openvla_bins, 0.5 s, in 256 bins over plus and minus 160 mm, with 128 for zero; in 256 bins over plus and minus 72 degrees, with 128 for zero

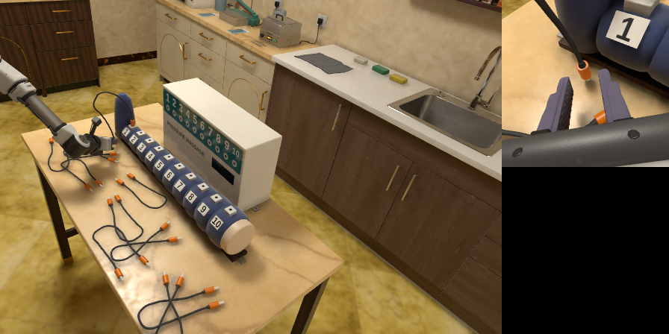R -553 -102 1415, 11 -14 98, 99 9 -9, 30. Base. Camera 1687, 13 -79 -59

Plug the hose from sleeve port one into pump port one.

129 126 147 128 130 129 53 128 128 128
